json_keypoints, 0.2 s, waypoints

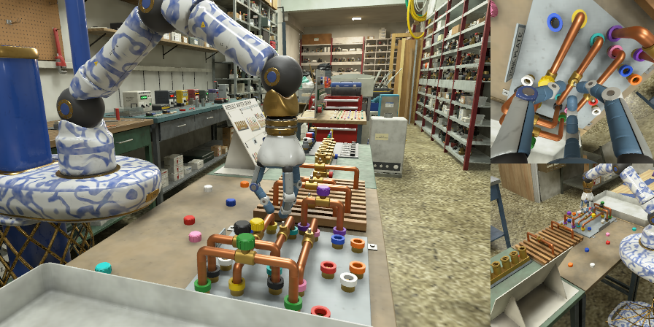R 606 -95 86, 1 0 -100, 100 1 1, 19, tips 0 -20 146, 14 8 146, -14 8 146. Base. Camera 738 -719 338, -30 92 -24, 95 31 -1
{"arm": {"points": [605.3, -94.5, 206.2, 587.0, -94.7, 86.0, 625.7, -94.5, 86.3], "thumb": [0.0, -19.9, 146.1], "index": [14.1, 7.7, 146.2], "middle": [-14.0, 8.0, 145.9]}, "base": [0.0, 0.0, 0.000]}

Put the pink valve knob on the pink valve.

{"arm": {"points": [571.9, -90.9, 217.4, 544.1, -91.2, 97.2, 601.2, -90.9, 97.6], "thumb": [0.0, -26.2, 146.8], "index": [22.5, 12.7, 146.8], "middle": [-22.2, 13.0, 146.6]}}
